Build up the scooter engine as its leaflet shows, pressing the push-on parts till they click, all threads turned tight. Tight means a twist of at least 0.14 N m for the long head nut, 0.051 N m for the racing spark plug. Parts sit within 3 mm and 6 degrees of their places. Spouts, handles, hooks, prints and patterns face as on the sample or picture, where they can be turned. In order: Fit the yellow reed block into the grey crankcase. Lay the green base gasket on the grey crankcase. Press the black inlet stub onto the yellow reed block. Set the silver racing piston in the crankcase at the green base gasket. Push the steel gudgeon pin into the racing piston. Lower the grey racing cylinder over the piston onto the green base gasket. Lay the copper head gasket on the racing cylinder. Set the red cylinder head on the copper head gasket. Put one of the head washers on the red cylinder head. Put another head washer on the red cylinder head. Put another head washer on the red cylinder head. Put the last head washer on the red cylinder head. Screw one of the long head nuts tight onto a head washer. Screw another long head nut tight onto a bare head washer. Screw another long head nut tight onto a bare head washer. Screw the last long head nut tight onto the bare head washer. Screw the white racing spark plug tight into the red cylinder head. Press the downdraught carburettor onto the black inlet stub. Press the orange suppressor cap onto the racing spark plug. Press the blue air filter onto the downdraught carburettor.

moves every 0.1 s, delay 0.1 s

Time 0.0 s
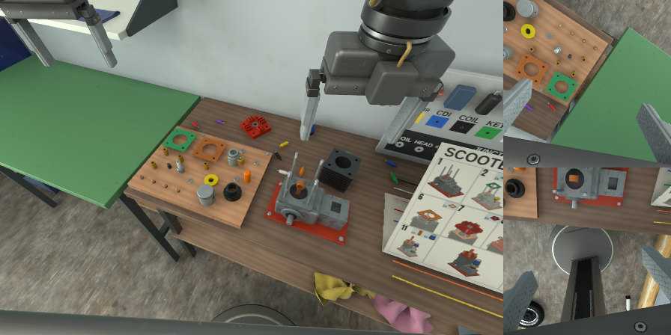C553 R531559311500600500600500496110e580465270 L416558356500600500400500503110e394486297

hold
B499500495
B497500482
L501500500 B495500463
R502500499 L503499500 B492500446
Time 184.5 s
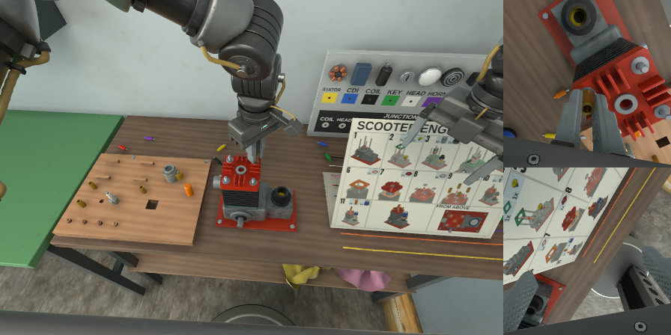C553 R586589324500600500563500422110e628501282 L499609343500600500425500433012e449505321

L500498500500524500500
L500498500501521500500
hold
hold
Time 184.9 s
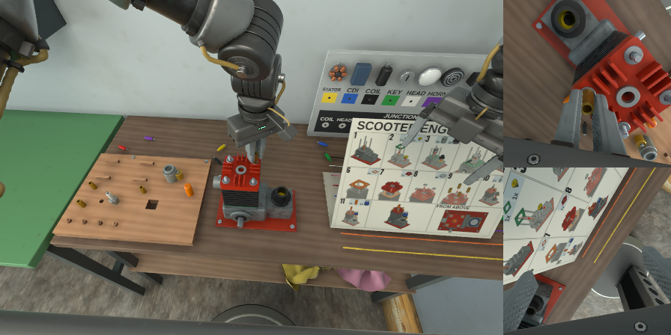C553 R586589324500600500563500422110e628501282 L499609343500600500413500451012e450504320

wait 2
L500498500500501500510
L500498500500501500509
hold
L500499500
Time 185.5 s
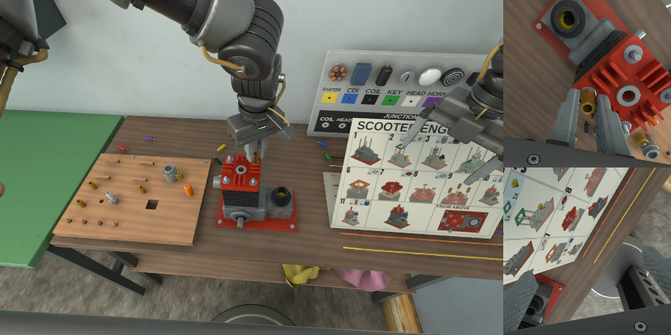C553 R586589324500600500563500422110e628501282 L499609343500600500412500452021e450503320

hold
hold
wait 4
L499501499
hold
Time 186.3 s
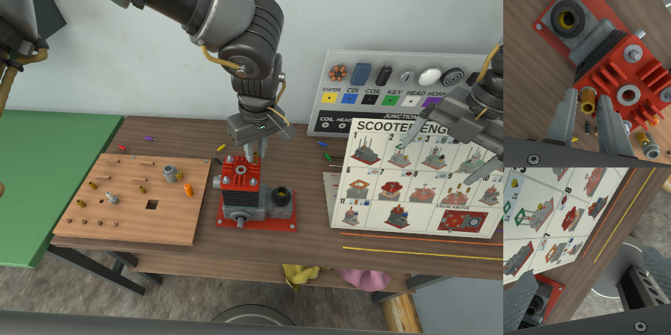C553 R586589324500600500563500422110e628501282 L499609343500600500412500452021e450503320

hold
hold
L500489500500499500500
L498479500500497500504
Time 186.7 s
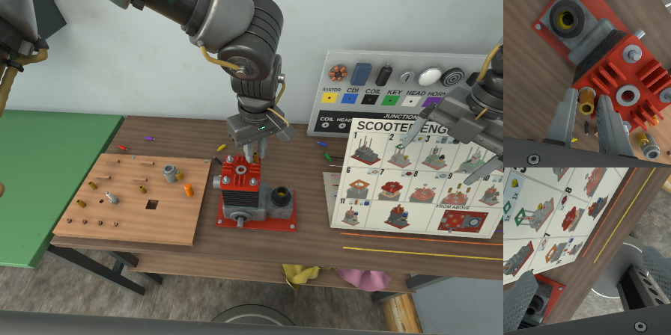C553 R586589324500600500563500422110e628501282 L499608342500600500412500452021e450503320

L489479501500491500500
L477487500500484500500
L464498502500481499500
L454506503500480499500
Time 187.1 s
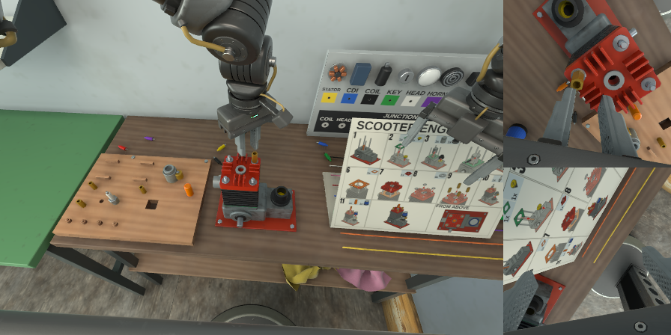C553 R586589324500600500563500422110e628501282 L491602343500600501423500437025e441499319

L450513503499480500500
L451514502499480500500e454515508
L451514502500479500500e452518507
L451514502500479501500e450521505
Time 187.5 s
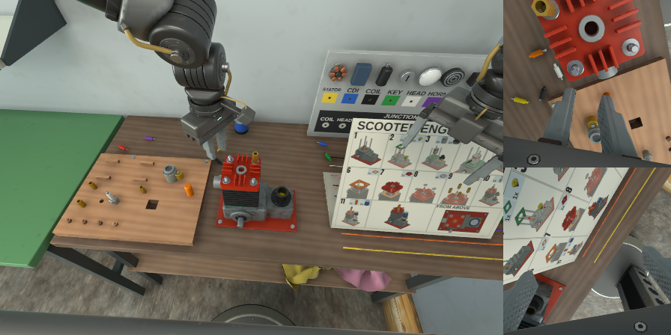C553 R586589324500600500563500422110e628501282 L471607344501600500444500417025e421504322

L451514502500480501500e453519501
L451515502500480500500e454519498
L452514502500480500500e453522496
L452514502500480500500e455522493
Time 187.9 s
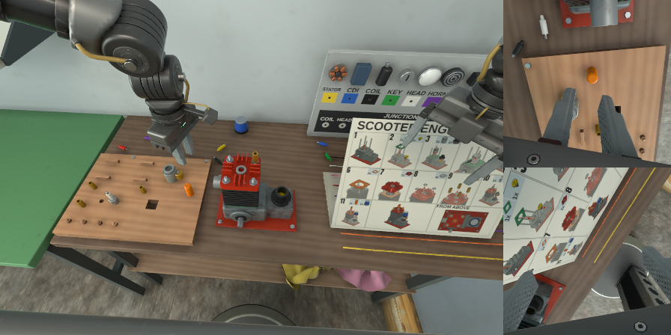C553 R586589324500600500563500422110e628501282 L451613344501600500470500405025e402512321

L452514502500480500500e455525491
L451514502500480501500e456523488
L451515502500480501500
L452515502500481500500
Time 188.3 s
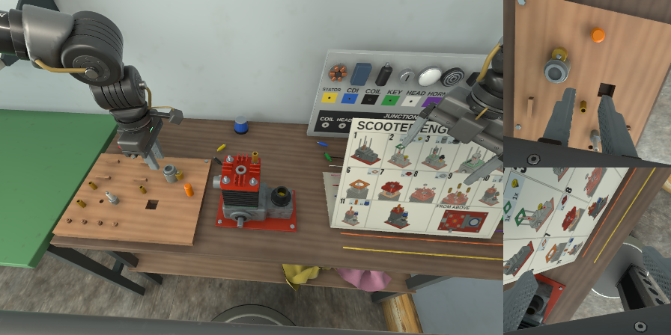C553 R586589324500600500563500422110e628501282 L431619345500600500498500400025e385522316

L452514503500480500500
L452514503500480500500e468519482
L451514502500480501500e467521480
L451514502500480500500
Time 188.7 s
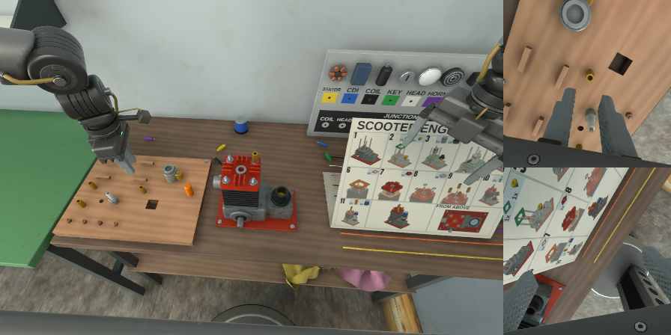C553 R586589324500600500563500422110e628501282 L411625346500600500525500403025e371529308

L451514502500480500500
L451514502500480501500
L452515502500480501500
L454517502501480500500
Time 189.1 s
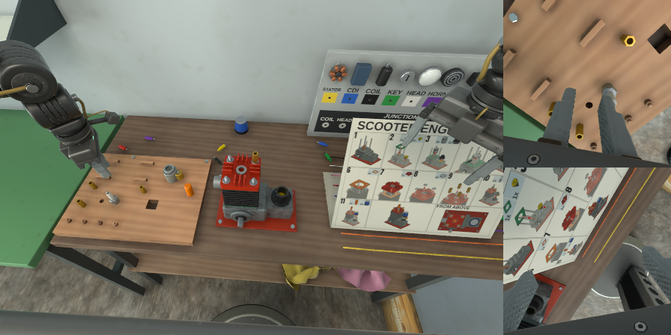C553 R586589324500600500563500422110e628501282 L391631347500600500552499414025e362536301

L459519502501480500500
L465521502500480501500e489519490
L476520501500480501500
L488517501500479500500
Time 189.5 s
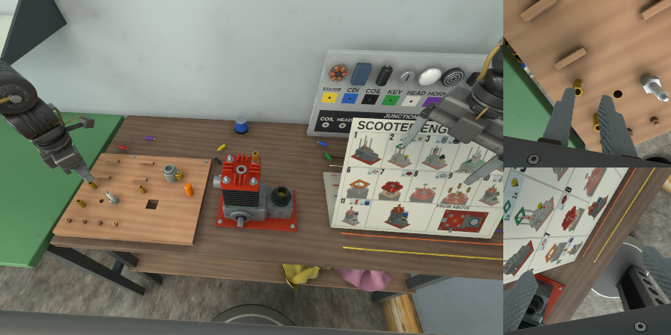C553 R586588324500600500563500422110e629501282 L377639347500600500574500432025e357542296

L496509501500474500500
L499503500500469500500
L500500500501467500500
L501500499500468500500
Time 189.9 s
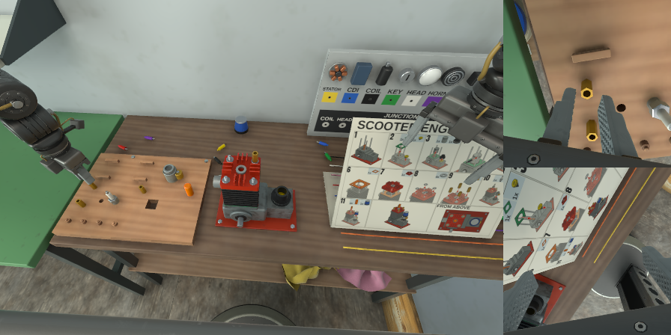C553 R586588324500600500563500422110e628501282 L376641347500600500595500467025e356545296

L501500500500479500500
hold
hold
hold
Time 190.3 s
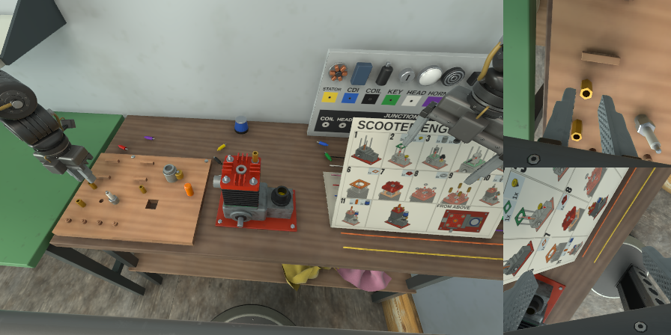C553 R586588324500600500563500422110e628501282 L376641347500600500599500486025e356546296

L499507499
L499515500
L499518500
L500514500
L500508500
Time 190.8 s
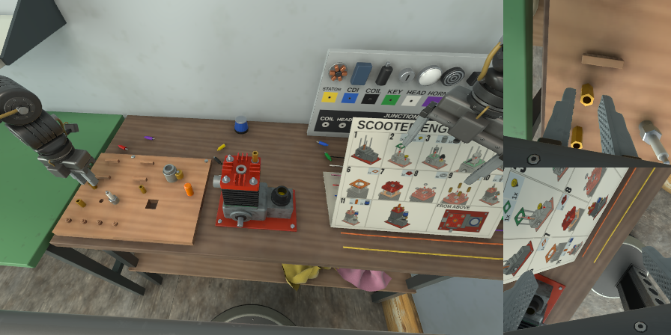C553 R586588324500600500563500422110e628501282 L376647347500600500599500485025e357549297

hold
hold
L500500499500500500475
L500500500
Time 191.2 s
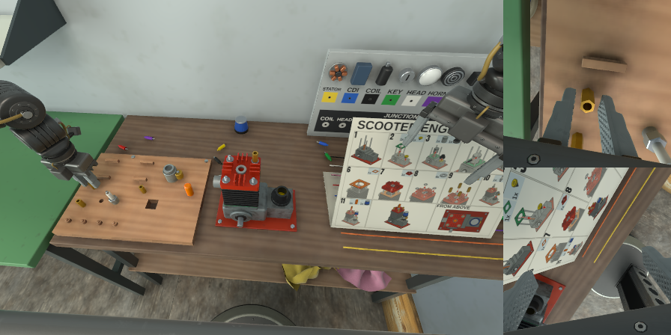C553 R586588324500600500563500422110e628501282 L376648347500600500599500485025e357550297

hold
hold
hold
hold
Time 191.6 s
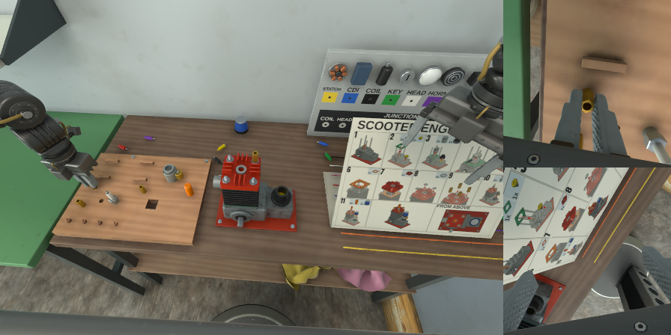C553 R586588324500600500563500422110e628501282 L376648347500600500599500485012e357550297

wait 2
L502491499500496500500
L506481499500491501500
L516475499500486501500
L527475499500483500500e504487505
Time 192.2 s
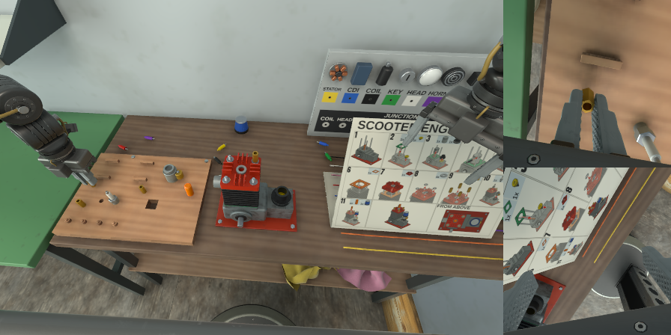C553 R586588324500600500563500422110e628501282 L379642347500600500600501496012e357547296

L535478499500481500500e509488510
L539481499500480500500e510490512
L540484497499480500500e514491515
L541482499500480499500e516484516
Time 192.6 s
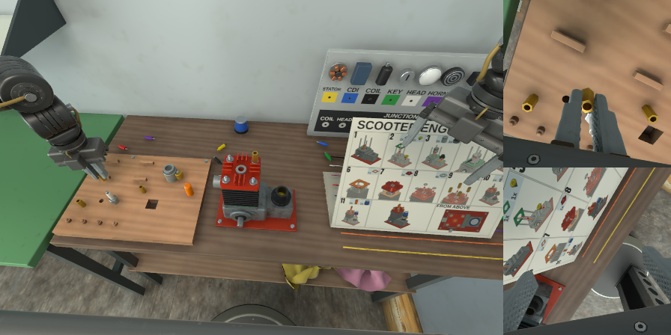C553 R586589324500600500563500422110e628501282 L394634347499600501597500523012e361543301

L540484497499480500500e519485518
L541483498500480500500e519482517
L540484498500480500500e521482517
L541483499500480499500e523483517
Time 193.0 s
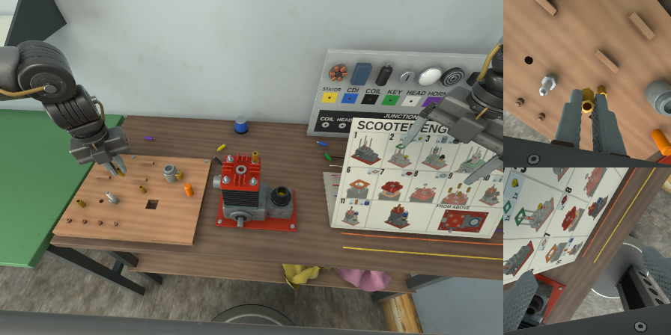C553 R586588324500600500563500422110e628501282 L410628346499600501587500549012e369536308

L541484498500480499500e525484517
L541484498500480499500e528481517
L541483498500480500500e530481517
L540483498499480500500e529486516
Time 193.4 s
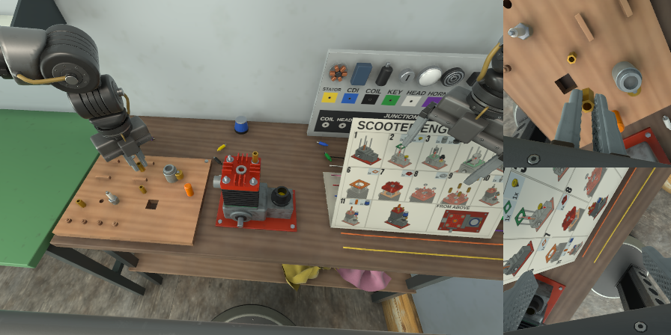C553 R586589324500600500563500422110e628501282 L427621346500600501570500571012e379529315

L541484498500480500500e529490515
L540484498500480500500e531485513
L541484498500480499500e534480511
L540483498500480499500e535482510
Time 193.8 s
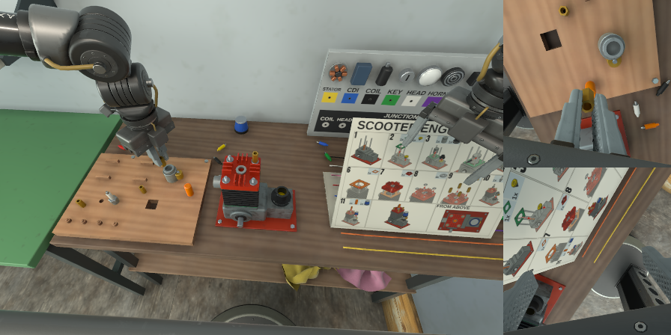C553 R586588324500600500563500422110e628501282 L443614345499600500548500588012e392522321

L541484498500480500500e533487510
L540484498500481500500e533490509
L541484498500481500500e533491508
L540484498500480499500e535485504
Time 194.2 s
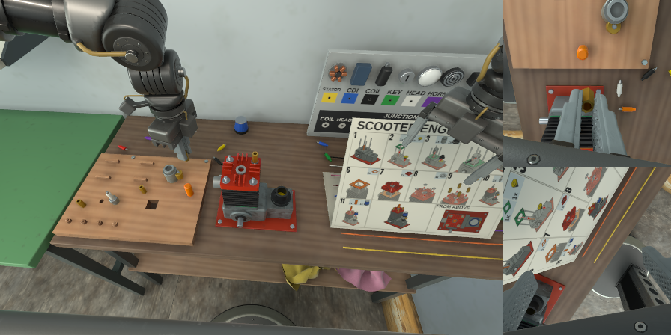C553 R586589324500600500563500422110e628501282 L460608344499600500522500598012e406518324

L540484498500480499500e537482502
L539484498500480500500e537485501
L537487498500481500500e533493502
L532491499500481500500e528497502
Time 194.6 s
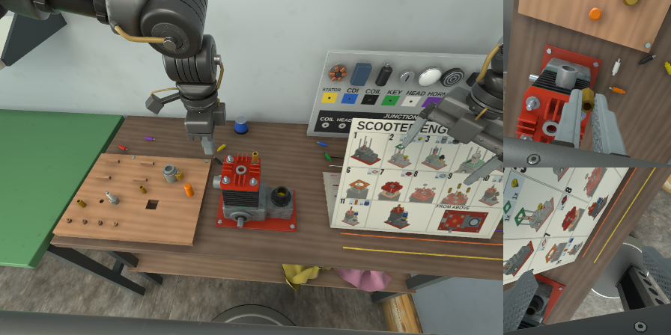C553 R586588324500600500563500422110e628501282 L476602344499600500494500600012e421512326

L523497499500480499500
L514502499500481499500
L506503499500488500500
hold
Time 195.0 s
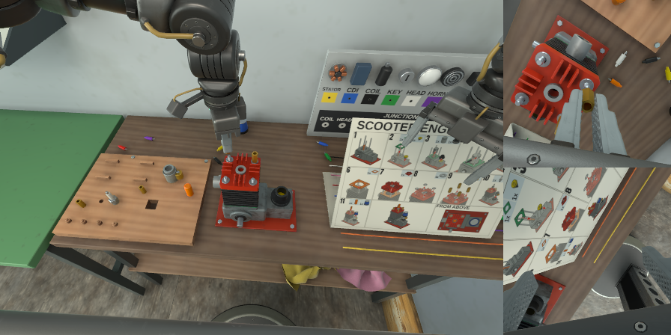C553 R586588324500600500563500422110e628501282 L483601343500600500470500595012e427513327

L500500500
hold
hold
L499502500
L499504501
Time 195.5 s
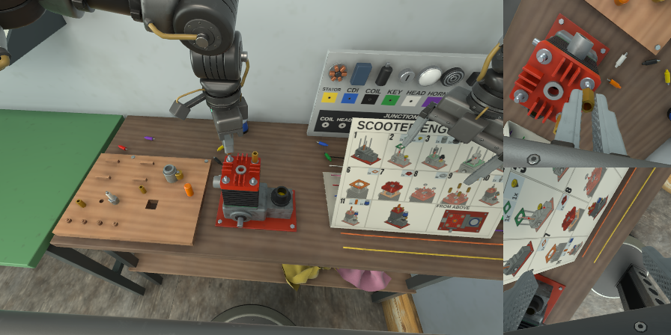C553 R586588324500600500563500422110e628501282 L483602344499600500470500595012e427513327

L499506501
L500507500
L500508500
L500508500
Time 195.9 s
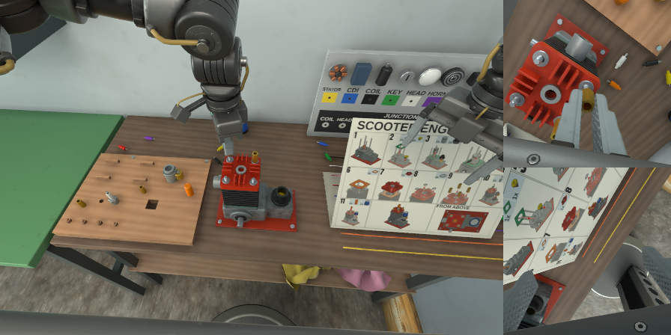C553 R586588324500600500563500422110e628501282 L483605344499600500470500595012e427515328

L500508500
L500509500
hold
L499502500
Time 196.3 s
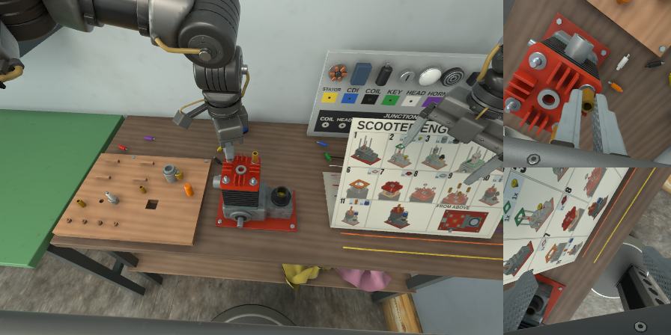C553 R586588324500600500563500422110e628501282 L483607344499600500470500595012e427517329

hold
hold
L499502500500523500500
L499502500500546500500e502492497
L500502500500559500500
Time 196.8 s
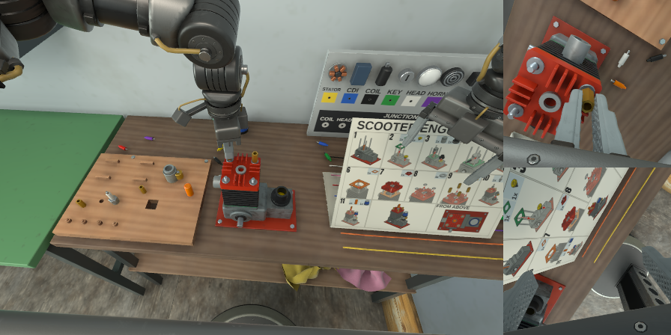C553 R586588324500600500563500422110e628501282 L483607344499600500499500600012e428516328

L500502500500560500500
L500502500500561500500e504490496
L500502500500560500500
L500502500500560500500
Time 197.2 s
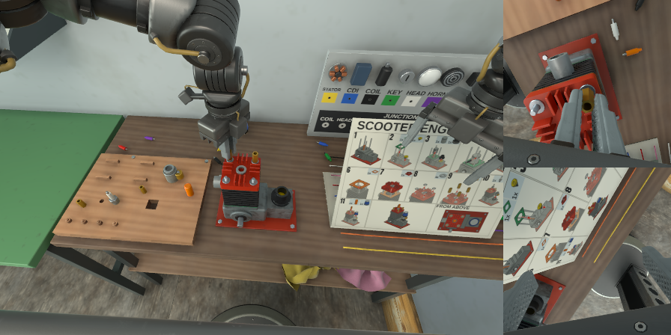C553 R586589324500600500563500422110e628501282 L483607344500600501573500568012e429512326

L500502500499560500500e505490495
L500502500499560500500
L500502500500560500500
L500502500500561500500
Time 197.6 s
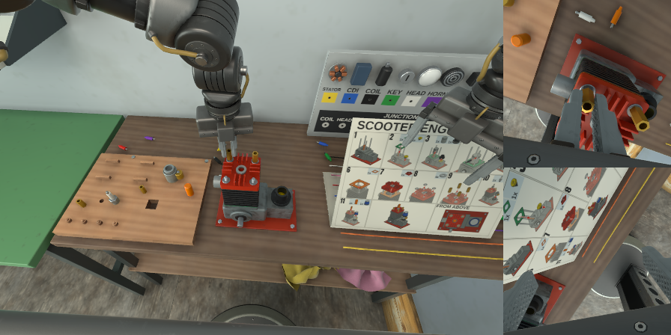C553 R586588324500600500563500422110e628501282 L483607344500600500600500492012e431508325

L500502500500560501500e508489494
L500502500500560501500
L500502500500560501500
L500502500500561501500
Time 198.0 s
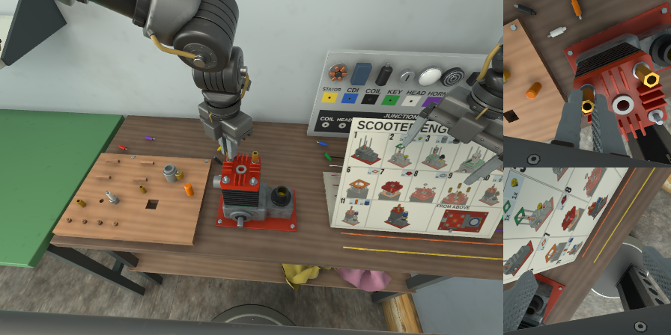C553 R586588324500600500563500422110e628501282 L483607344500600501561500421012e434504322

L500502500500560501500e503498499
L500502500500560501500
L500502500500560501500e500502502
L500502500500560501500
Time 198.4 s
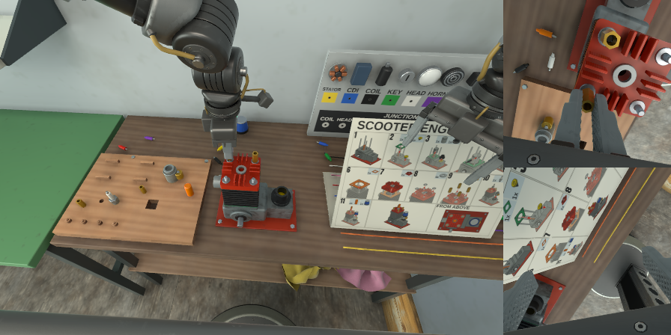C553 R586588324500600500563500422110e628501282 L483607344500600501482501402012e435503322

L500502500499561501500e500503502
L500502500500560501500
L500502500500557500500
L500502500500546500500
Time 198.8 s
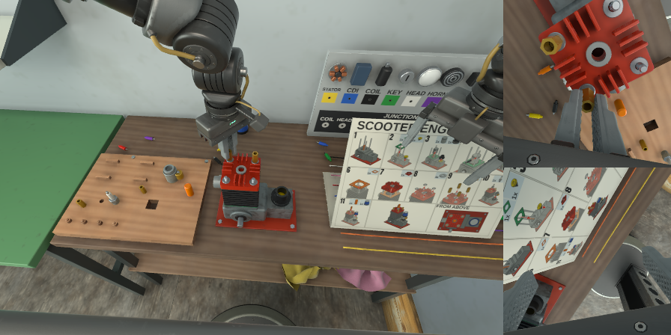C553 R586589324500600500563500422110e628501282 L483607344500600500416500446012e435502321

L500502500500531501510
L500502500500516500509
L500502500500507500500
hold
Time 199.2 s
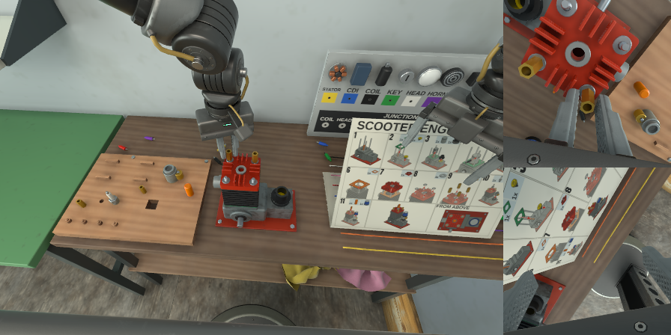C553 R586589324500600500563500422110e628501282 L483608344500600500404500473022e436501321

hold
hold
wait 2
L499500500500477500500
L500500500500453500500
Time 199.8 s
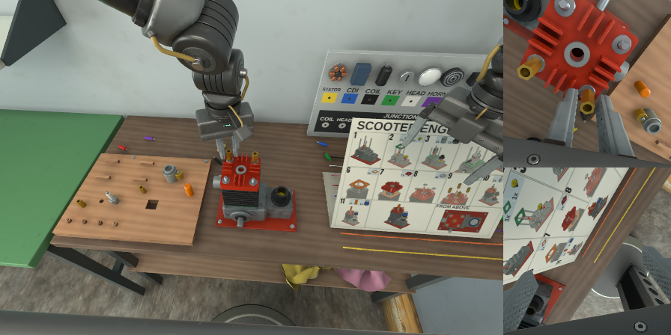C553 R586589324500600500563500422110e628501282 L483608344500600500404500471021e436502321

L500500500500441500500
L500500500500441500500
L500500500500441500500e494509505
L500500500500441500500
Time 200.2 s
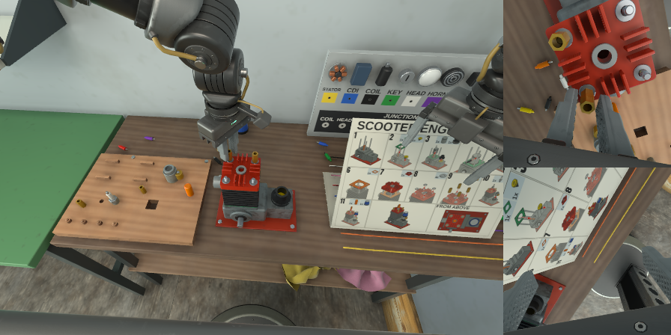C553 R586589324500600500563500422110e628501282 L483608344500600500454500411021e433506323

L500500500500440500500
L500500500501441500500
L500500500501441500500e495508504
L500500499500441500500
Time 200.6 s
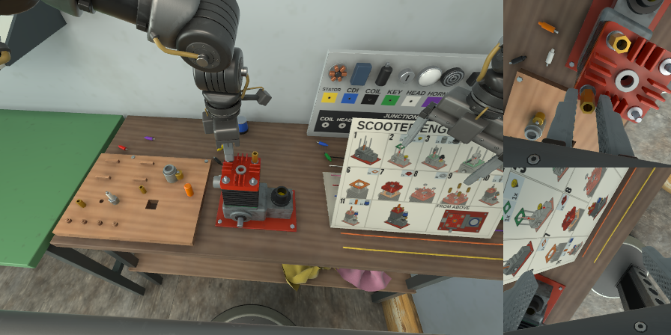C553 R586589324500600500563500422110e628501282 L483608344499600500535500406021e430510326

L500500500500441500500
L500500500500440500500
L500500500501440500500e496510504
L499500499500440500500
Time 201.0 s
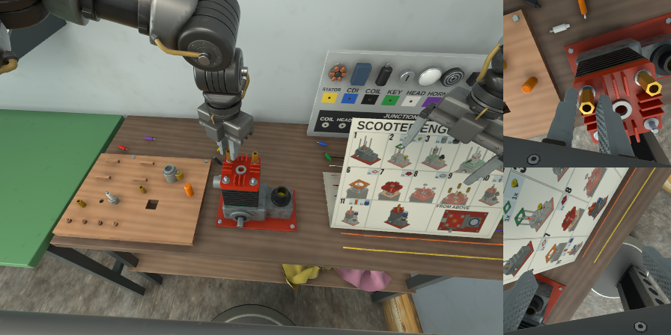C553 R586589324500600500563500422110e628501282 L483608344500600500593500464021e428515327

L500500499500441500500e497508503
L500500500500441500500
L500500500501441500500e500502501
L500500500500441500500e500498499
